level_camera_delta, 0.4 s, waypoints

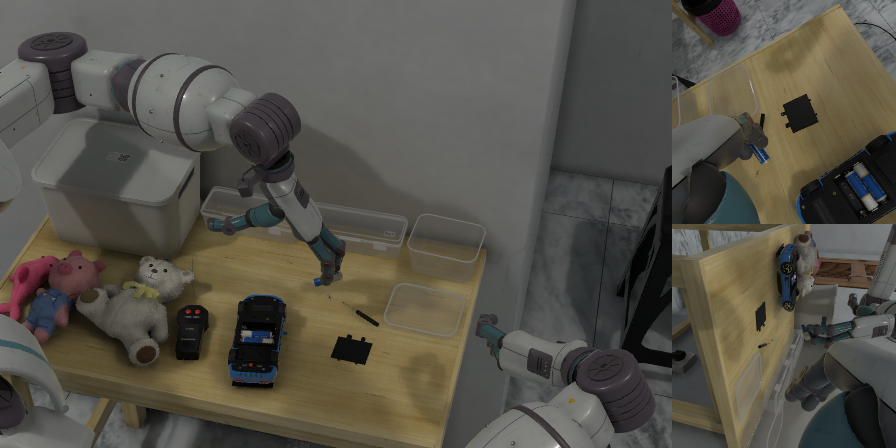R 301 1251 1148, 24 50 83, -96 0 28, 119, tips 21 -14 152, 29 128 154, 6 130 155. L -114 1246 1329, -48 87 8, -87 -49 7, 119, tips 21 44 130, 31 -160 131, 6 -160 132. Camera 1388, 0 66 75, 100 0 0

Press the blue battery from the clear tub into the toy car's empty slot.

R500500500500500500500t500500500i500502500m500499500 L411525446495493490500t500500500i492503500m507498499
